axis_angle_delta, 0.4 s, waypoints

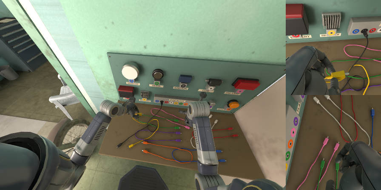R 479 -200 162, 49 43 -76, -17 -81 -56, 25, tips 17 19 106, 16 75 108, 7 43 74, -10 41 66, -21 39 59. L 434 87 169, -12 -59 -80, -95 -18 27, 2, tips 17 -34 107, 19 -56 111, 6 -45 63, -10 -43 56, -23 -42 50. Base. Camera 110 12 758, 64 9 -76, 15 -99 0

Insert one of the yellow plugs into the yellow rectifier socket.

right position: 0.0 0.0 -0.1; rotation: 0.33 -0.45 0.83 0.3; gripper: 2.6; thumb: 0.0 0.0 0.0; index: 0.0 0.1 0.0; middle: 0.0 0.0 -0.1; ring: 0.0 0.0 0.0; little: 0.0 0.0 -0.1
left position: 3.5 -1.0 -1.9; rotation: -0.05 0.11 0.99 26.6; gripper: 0.0; thumb: 0.2 -1.8 -1.1; index: 0.4 2.0 -1.4; middle: 0.0 0.0 0.0; ring: 0.0 -0.1 0.0; little: 0.1 0.0 -0.1
base: 0.0 0.0 0.0
